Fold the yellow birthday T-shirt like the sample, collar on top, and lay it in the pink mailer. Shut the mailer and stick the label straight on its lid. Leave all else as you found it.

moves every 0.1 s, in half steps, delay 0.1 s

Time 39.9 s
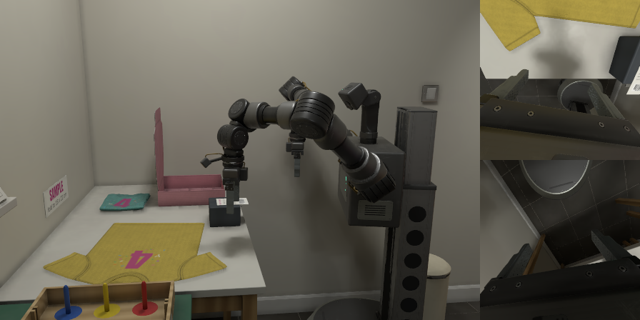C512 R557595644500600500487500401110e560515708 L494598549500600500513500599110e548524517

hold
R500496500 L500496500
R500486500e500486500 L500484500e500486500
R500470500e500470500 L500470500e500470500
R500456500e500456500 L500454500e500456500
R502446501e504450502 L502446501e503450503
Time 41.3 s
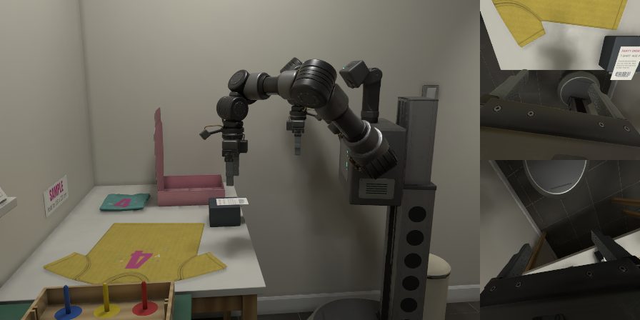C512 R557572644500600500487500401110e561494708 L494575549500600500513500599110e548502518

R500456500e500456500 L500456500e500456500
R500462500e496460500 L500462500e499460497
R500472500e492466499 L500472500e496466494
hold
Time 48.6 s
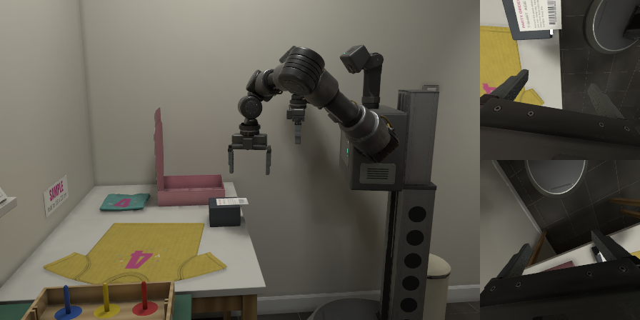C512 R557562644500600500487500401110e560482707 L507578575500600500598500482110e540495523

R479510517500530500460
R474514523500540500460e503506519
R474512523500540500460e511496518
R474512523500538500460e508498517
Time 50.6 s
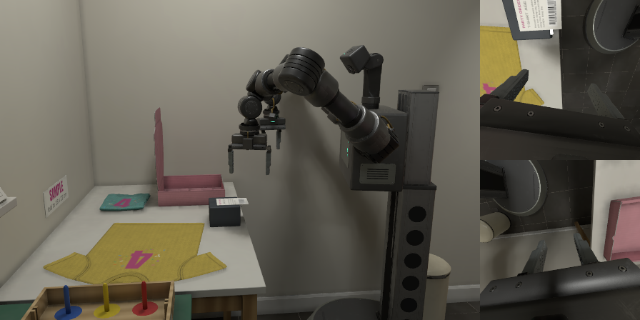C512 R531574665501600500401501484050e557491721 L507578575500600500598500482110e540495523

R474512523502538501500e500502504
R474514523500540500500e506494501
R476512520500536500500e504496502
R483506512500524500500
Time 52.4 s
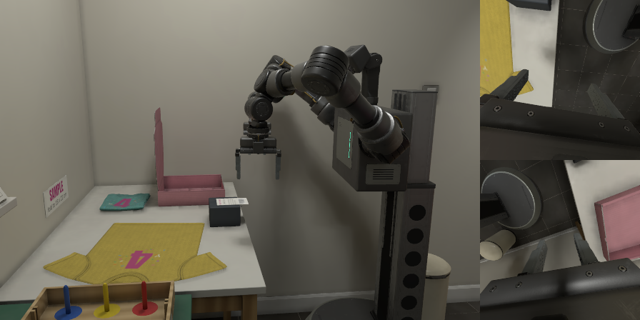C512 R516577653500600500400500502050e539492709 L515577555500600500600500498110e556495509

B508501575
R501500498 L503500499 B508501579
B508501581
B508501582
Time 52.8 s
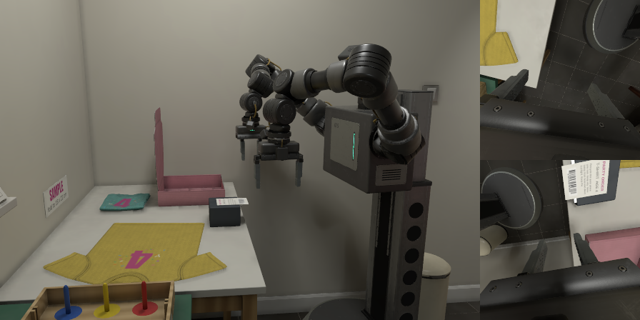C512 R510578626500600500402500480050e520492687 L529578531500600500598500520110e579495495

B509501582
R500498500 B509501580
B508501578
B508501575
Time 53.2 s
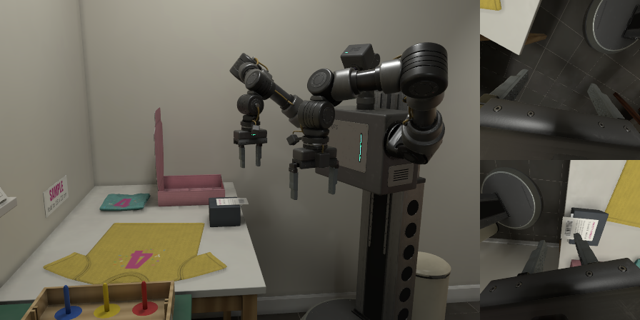C512 R509578596500600500410500457050e504492657 L552578508500600500590500543110e608495486

B507501570
B506501563
B506500555
B505500548
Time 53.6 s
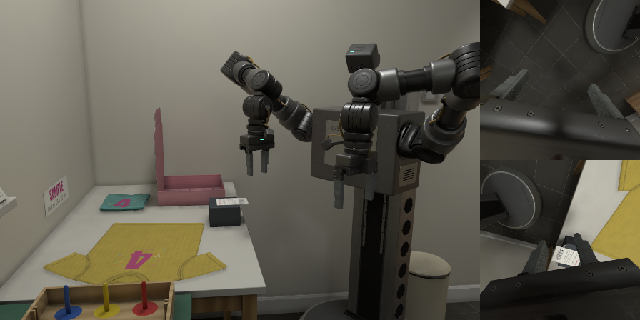C512 R515577571500600500421500439050e497492629 L575578494500600500579500561110e635495484

R499500502 L497500501 B504500539
B503500530
R500500504 B502500520
R498500504 B501500510
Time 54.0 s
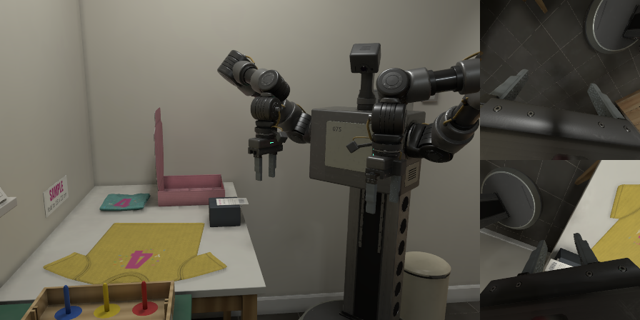C512 R520577556500600500429500429050e496492611 L590578487500600500571500571110e651495485

R498500504 L497498503 B504500503
B514500500
B527500499
R494504493500500500500 B540500499
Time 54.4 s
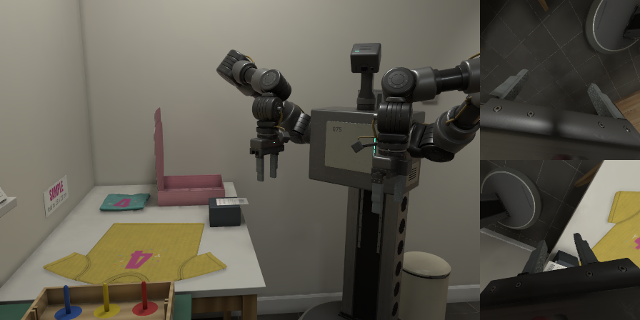C512 R520577555500600500430500428050e494492609 L590577486500600499570501572110e650495484

R494504493 B550500498
B557500499
B562500499
B564500499
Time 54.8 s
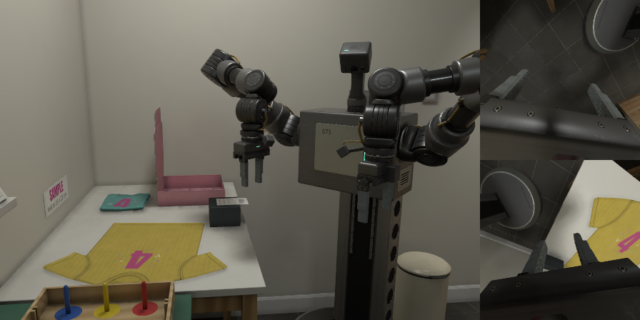C512 R504577537500600500430500429050e476492590 L574578468500600500570500571110e632495464

B565500499
B561500499
B554500500
B545500500
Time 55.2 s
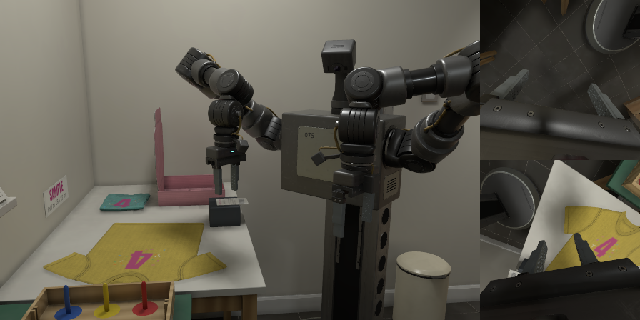C512 R485578516500600500430500429050e459492571 L555578448500600500570500571110e615495445

B535500500
B522500500
B509500499
B502500495
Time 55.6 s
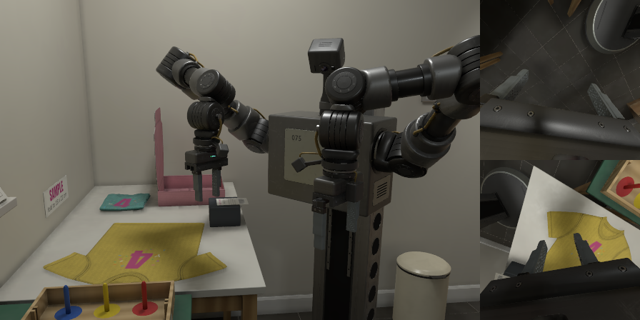C512 R477578507500600500430500429050e452492563 L547578439500600500570500571110e608495437

B501500485
B503500473
R496502500 L494502499 B505500462
B506500452
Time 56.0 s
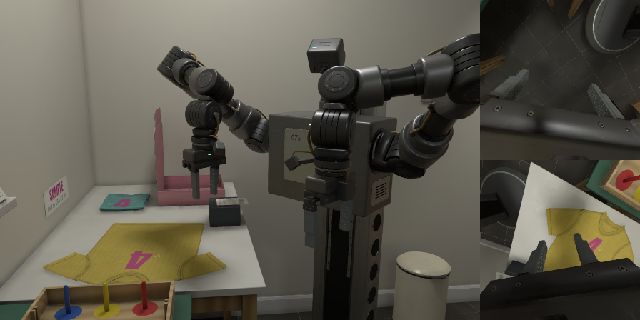C512 R475577511500600500427499432050e451492568 L542577440500600500573500568110e602495435

R497500503 B507500443
B508500435
L499498502 B509499429
L497500501 B510499423
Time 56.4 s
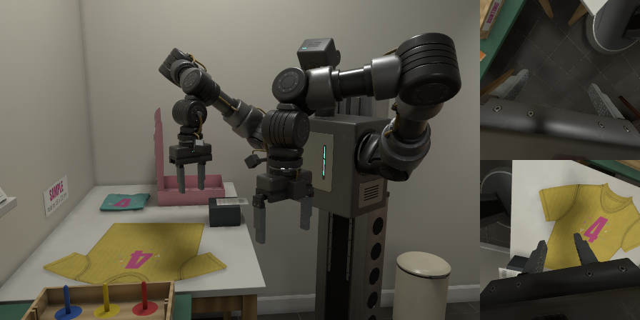C512 R464577527500600500417500444050e450492586 L518578445500600500583500556110e577495431

R497502501 B510499421
B510499420
B510499419
B510499421
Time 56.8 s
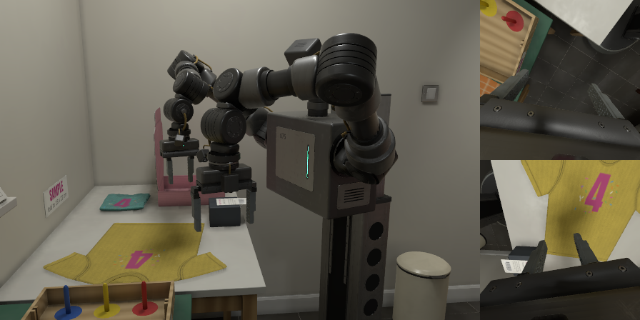C512 R453578551500600500406500465050e454492612 L487578460500600500594500535110e542495432

B510499424
B509499429
B508499436
B507500445
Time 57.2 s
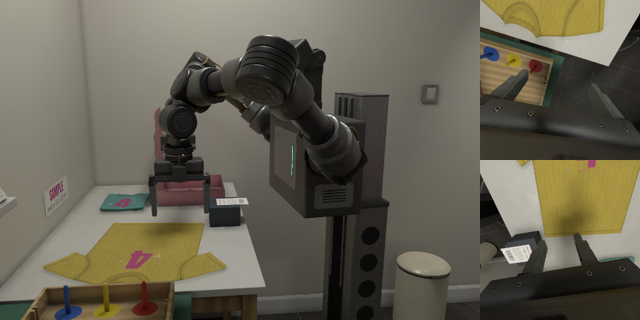C512 R449578580500600500401500489050e466492641 L459578482500600500599500511110e502495443

B506500453
L502500496 B505500464
R502500496 B503500474
B502500486
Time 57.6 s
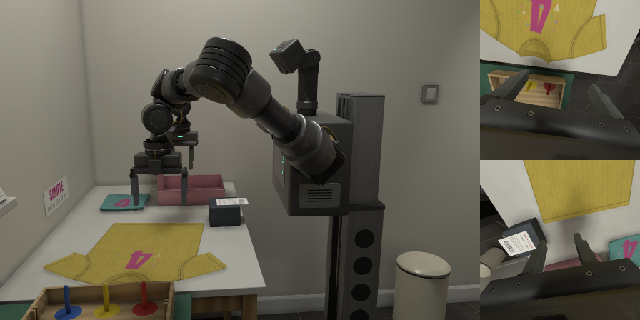C512 R449578593500600500400500501050e472492650 L448578496500600500600500499110e489495450

R502498496 L503500497
hold
hold
hold
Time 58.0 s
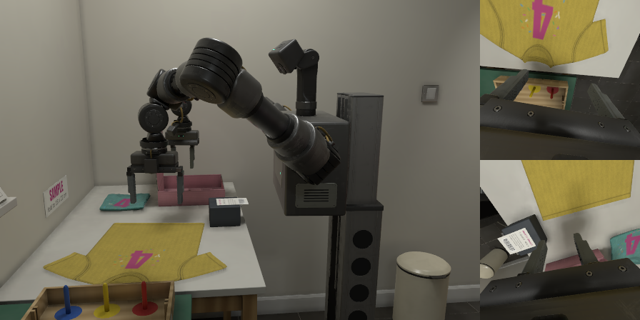C512 R450577596500600500400500504050e474492652 L446578498500600500600500496110e485495452

R500500500
hold
hold
R498532495 L502532496500500500460
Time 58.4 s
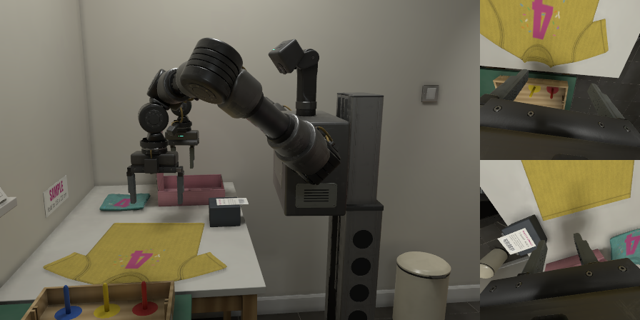C512 R449577596500600500400500504050e473492652 L446578498500600500600500496110e486495451

R498562490500498500500 L504562495500498500460
R495584487 L503582493500498500460
R493582486500496500500 L501582494500496500460
R495582487 L505582494500496500467e476544489
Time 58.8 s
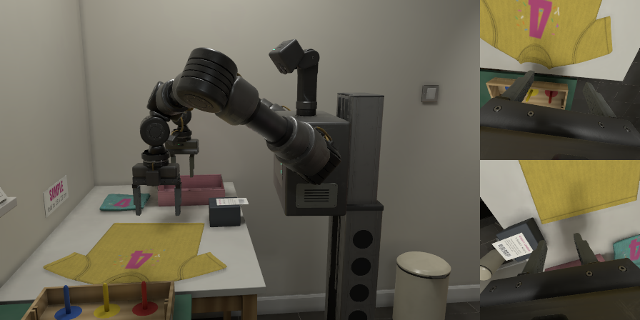C512 R449587594500600500400500503050e469498650 L446587497500600500600500497083e482501450

R497580488 L507580494e477544492
R498580486500498500500 L507580494500498500500e477546492
R495578487 L502578495e476550494
R497568492500498500500 L502568496e480544495
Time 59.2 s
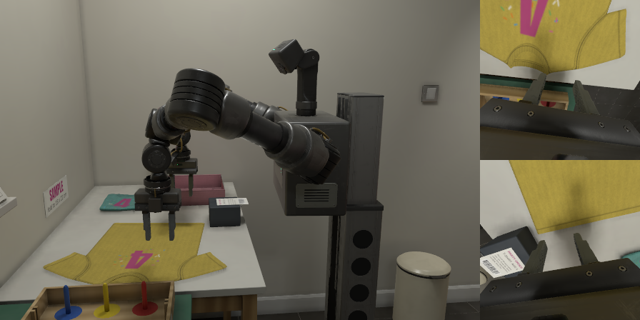C512 R448604591500600500400500501050e461508646 L447604496500600500600500499050e477510448

R499558497 L501558498e483536499
R502550501 L502548501e486528502
R502548501 L502548501
R500550500 L500548500
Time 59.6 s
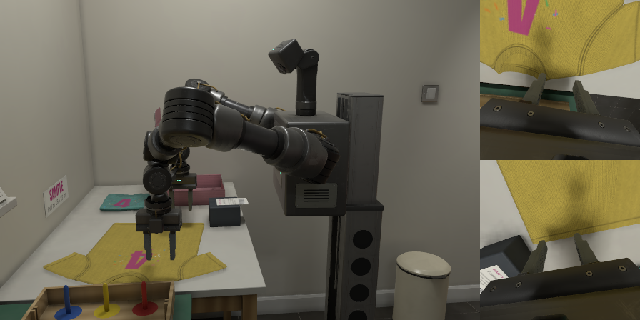C512 R448617590500600500400500500050e457519643 L448617496500600500600500499050e473520448

R498546499 L500546500
R500530500 L500530500
hold
hold
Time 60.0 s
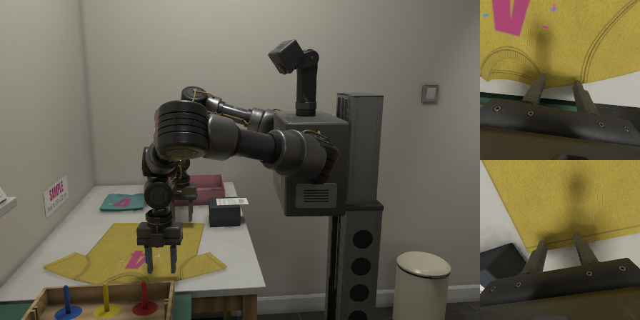C512 R448625590500600500400500500050e455524642 L447625495500600500600500499050e471524448

hold
L500500500
R500504500 L500504500
R500512500 L500512500
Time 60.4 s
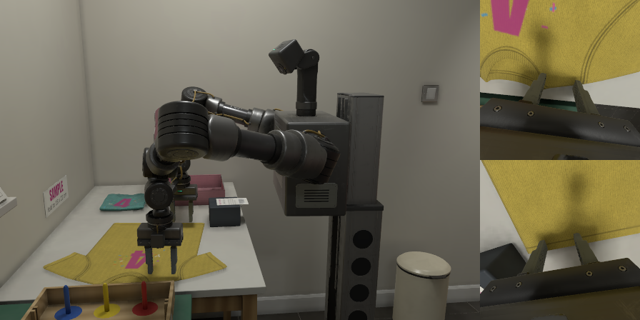C512 R448625590500600500400500500050e455524642 L448625495500600500600500500050e471524448

R500518500 L500518500
R500520500 L500520500
R500520500 L499520502
R500520500 L500518500
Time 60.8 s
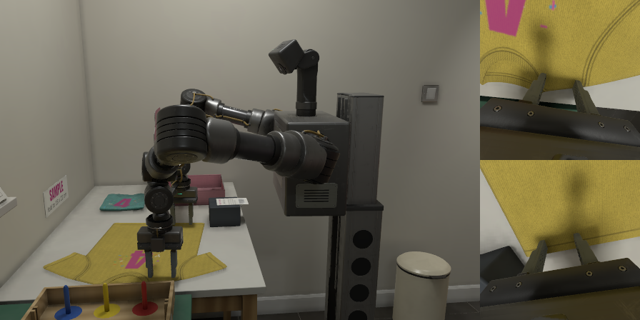C512 R448628590500600500400500500050e454526642 L448628495500600500600500500050e470526449

R500514500e497506497 L500514500
R500512500e499502497 L500512500e498516495
Le499512497
hold
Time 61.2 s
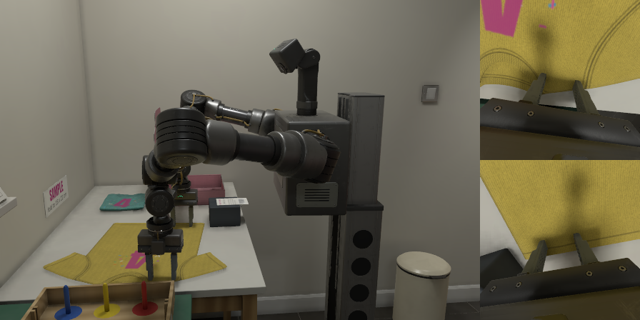C512 R448630590500600500400500500050e454527641 L448630496500600500600500499050e470528449

hold
R500508500 L500508500
R500504500 L500504500
hold
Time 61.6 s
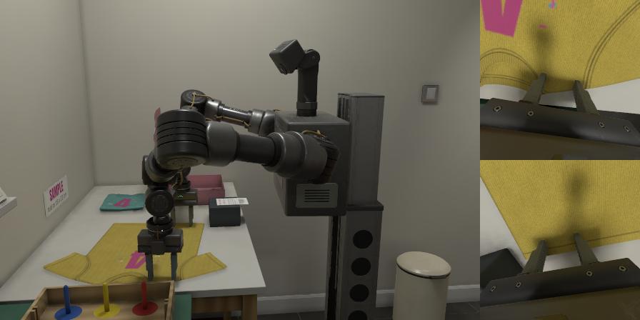C512 R448629590500600500400500500050e454527641 L448630496500600500600500500050e470528448

hold
R500504500500500500497 L500504500500500500497
hold
hold
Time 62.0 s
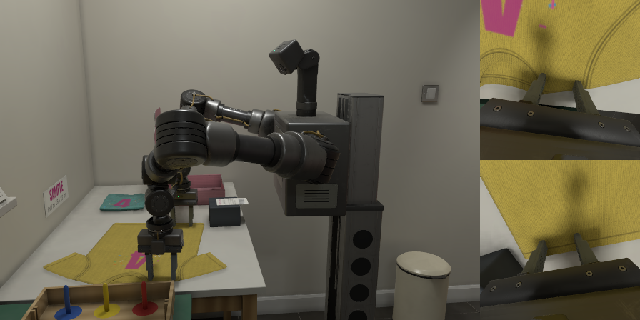C512 R448629590500600500400500500050e454527641 L448630496500600500600500500048e470528448

R500504500500500500497 L500504500500500500497
hold
R500504500500500500497 L500504500500500500497
hold
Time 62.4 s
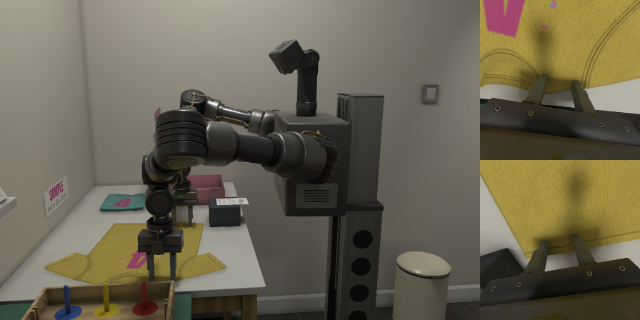C512 R448629590500600500400500500042e454527641 L448630496500600500600500499042e470528448

R500504500500500500497 L498504499500500500497
hold
R500504500500500500497 L500504500501500498497
hold
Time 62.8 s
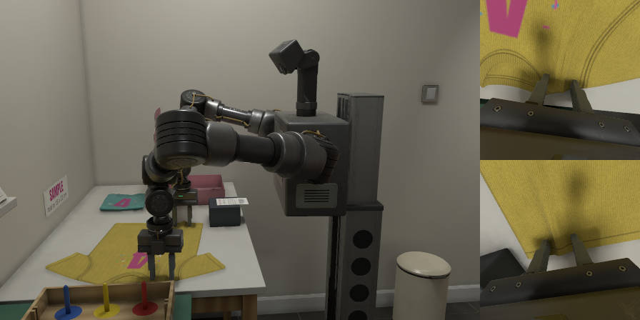C512 R448629590500600500400500500037e454527641 L448630496500600500600500499037e470528448

R499504502500500500497 L500504500500500500497
hold
R500504500500500500497 L501504498500500500497
hold
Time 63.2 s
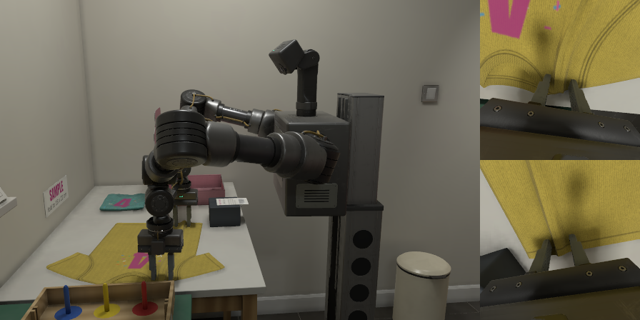C512 R448629590500600500400500500031e454527641 L448630496500600500600500499031e470528448

R498504499500500500497 L498504499500500500497
hold
R500504500500500500497 L500504500500498500497
hold
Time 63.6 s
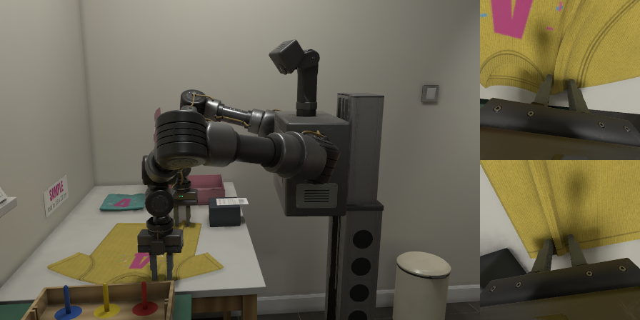C512 R448629590500600500400500500026e454527641 L448630496499600500600501500026e470529448

R500504500500500500497 L500504500498500499497
hold
R499504502498500499497 L500504500500500500497
hold
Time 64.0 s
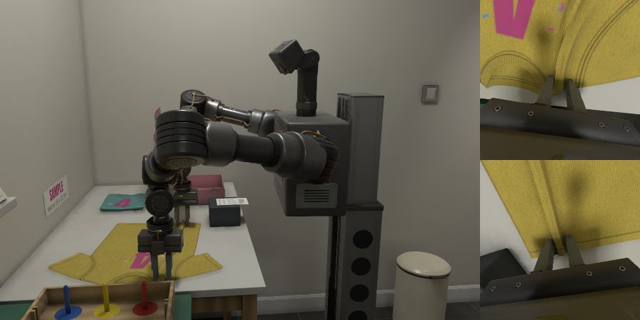C512 R448629590500600500400500500020e454527641 L448630496499600500600501500021e470528448

R500504500501500498497 L501504498501500498497
hold
R498504499500500500497 L498504499500500500497
hold
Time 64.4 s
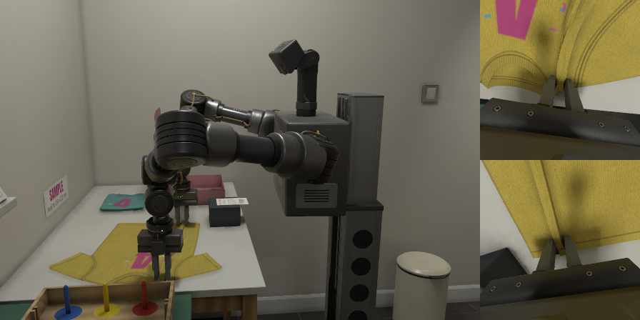C512 R448629590500600500400500500016e454527641 L448630496500600500600500500015e470529448

R500504500500500500497 L500504500500500500497
hold
R500504500500500500497 L501504498498500499497
hold
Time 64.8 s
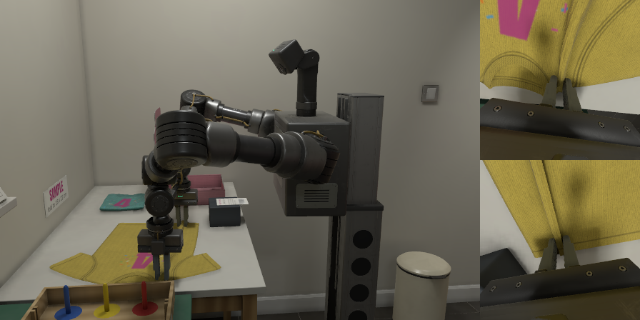C512 R448629590500600500400500500011e454527641 L448630496500600500600500500010e470529448

R500504500500500500497 L500504500500500500497
hold
R500504500500500500497
hold
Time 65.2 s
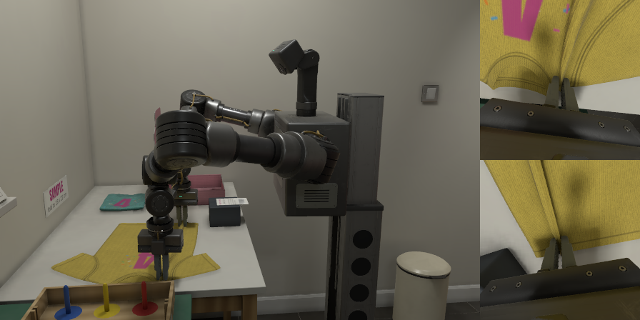C512 R448629590500600500400500500004e454527641 L448630496499600500600501500006e470529448

hold
hold
hold
R499502502501500498490 L501502498
R499500502 L501500498
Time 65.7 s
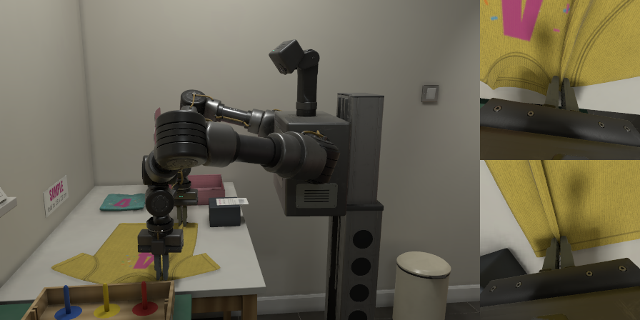C512 R448629590500600500400500500004e454527641 L448630496499600500600501500006e470529448

R498498499500500500500 L500496500
R500492500 L500492500
R503478499 L503478499
R506462501 L507462499
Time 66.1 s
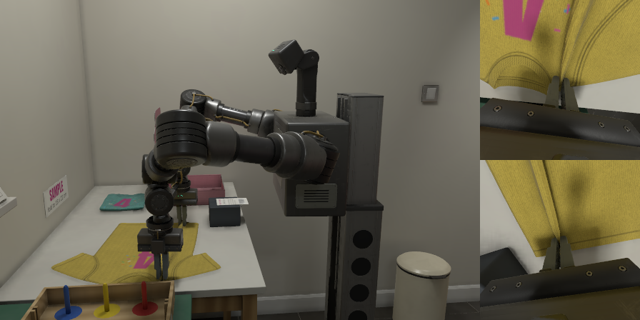C512 R448628590500600500400500500004e454526641 L448629496500600500600500500006e470528448

R509452500 L510452498
R511452500 L510452498
R510452498 L510452498
R509454500 L507452499
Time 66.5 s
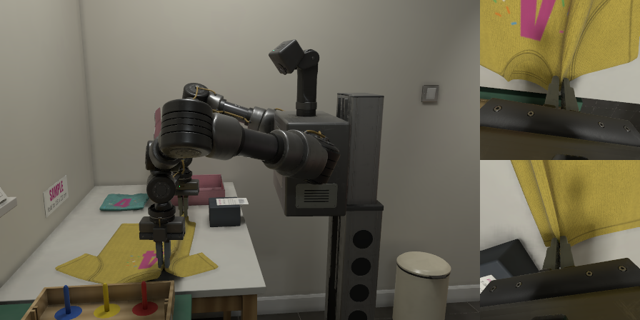C512 R450618590500600500400500500004e457518643 L449618495499600500600501500006e474521446

R509452500 L508452497
R509452500 L510454498e517466497
R509452500 L510452498e519464497
R507456499 L508456497
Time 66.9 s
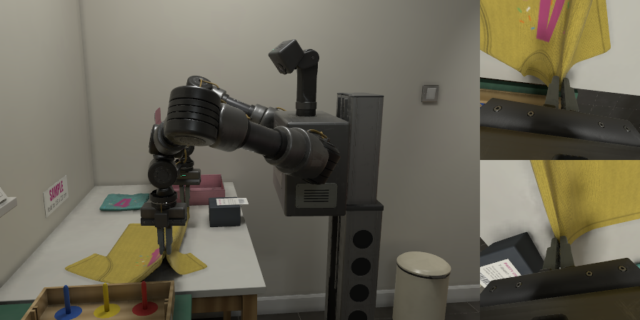C512 R451608590500600500400500500004e460511645 L451609495499600500600501500006e478515445

R504472500 L505472498
hold
R500500500
hold
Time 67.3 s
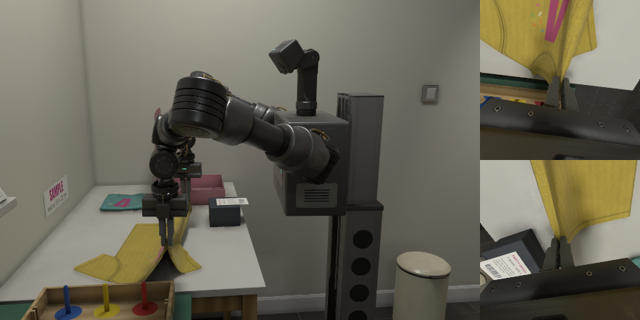C512 R452605590500600500400500500004e461509645 L452605494499600500600501500006e479513444

hold
hold
hold
hold
hold
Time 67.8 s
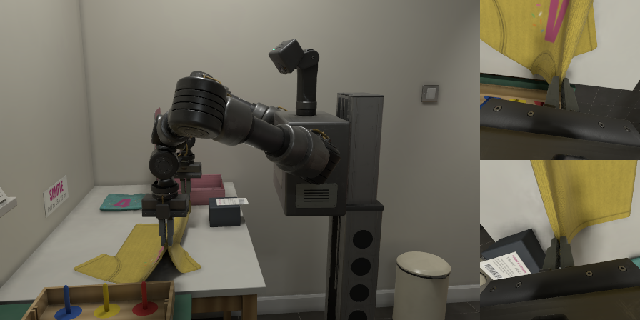C512 R452605590500600500400500500004e461509645 L452605494500600500600500500006e479513444

R507474499e512476499 L507474499
R514448498e523458502 L514448498
R520430496 L518430495500500500500
R520432496 L520430496
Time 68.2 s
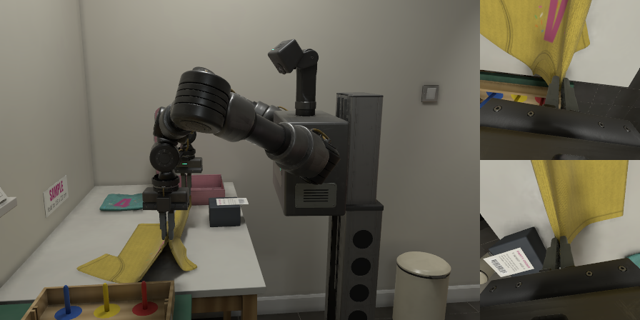C512 R454597589500600500400500500004e465503645 L454597494500600500600500500006e483508443

R517432497 L517432497
R514434498 L515434496e534456498
R517434497 L515434496e542444504
R518434495 L518432495e545442507
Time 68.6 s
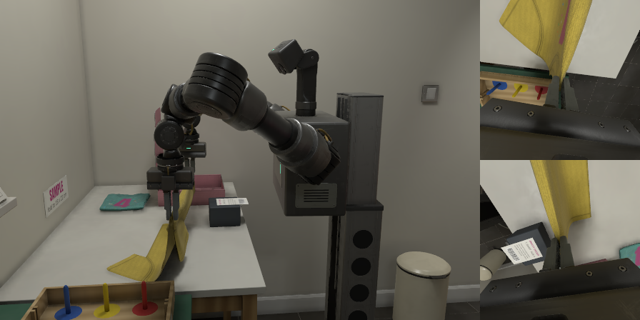C512 R457585588500600500400500500004e469496646 L457585493500600501600500500006e488502442

R519434497 L520434496e542456504
R517432497 L518434495e537464501
R517434497 L515434496e540462505
R516436494 L515434496e545454512
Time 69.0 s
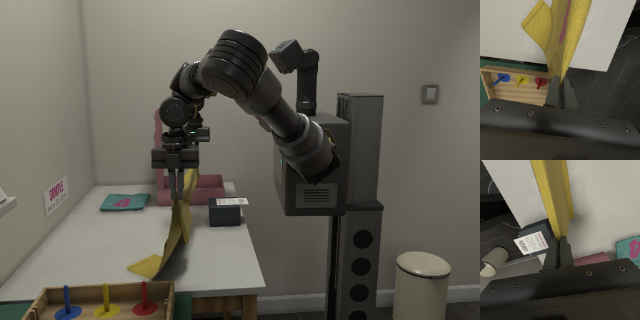C512 R461570587500600500400500500004e477486647 L460570492500600501600500500006e499491443

R517440497 L518440495e545458512
R517444497 L520446496
R518450495 L518450495
R516452494 L515450496
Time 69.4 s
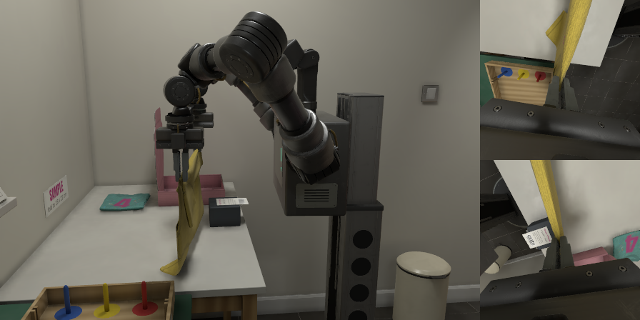C512 R464559587500600500400500500004e483480647 L464559491500600500600500500006e507484444

R516450494 L516450494
R520450496 L520450496
R528452497 L528452495
R538456498 L537456497
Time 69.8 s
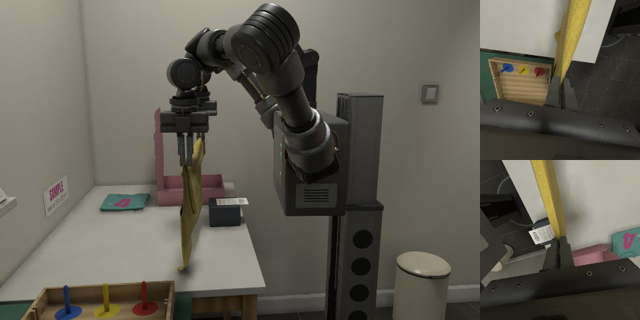C512 R467550586500600500400500500004e487477647 L467550490500600501600500500006e511481445

R543456497 L543456497e548478502
R545458498 L545458498e555474505
R544470500 L547470499e557476506
R546482501 L547484499e547488497
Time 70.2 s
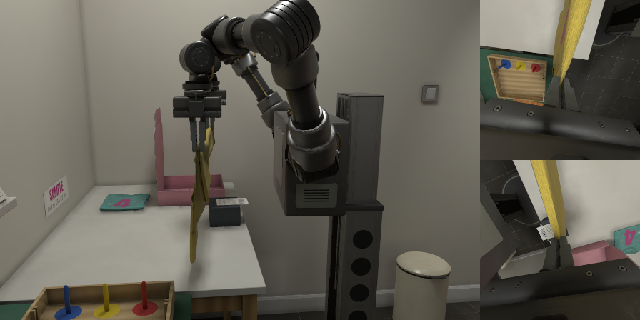C512 R476542585500600500400500500004e494472647 L475542490500600500600500500006e520477445

R546492501 L547492499
R546492501 L545492498
R545492498e517490510 L545492498e522508481
R542492499 L542492499e511512481
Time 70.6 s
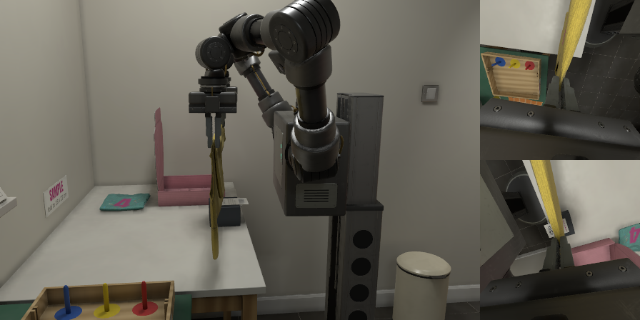C512 R485540585500600500400500500004e497471650 L485540490500600500600500500006e529476443

R528496502 L528494502e504510486
R513498501 L511498500
hold
hold
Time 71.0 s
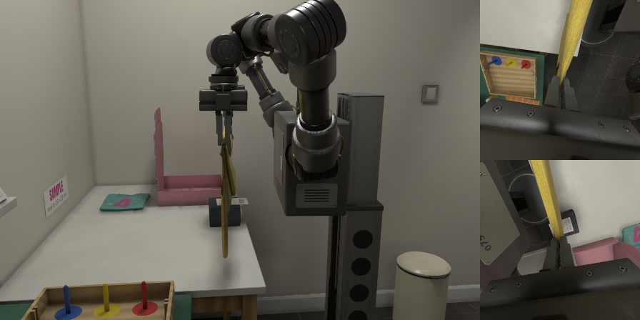C512 R490539585500600500400500500004e500469651 L490539490500600500600500500006e531478440

hold
hold
hold
hold
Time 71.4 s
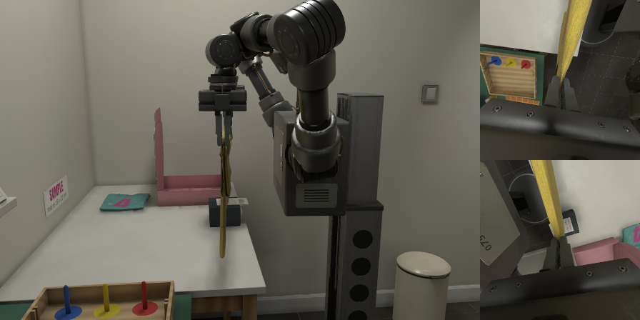C512 R490539585500600500400500500004e500469651 L489539490500600500600500500006e530478440

hold
hold
hold
hold
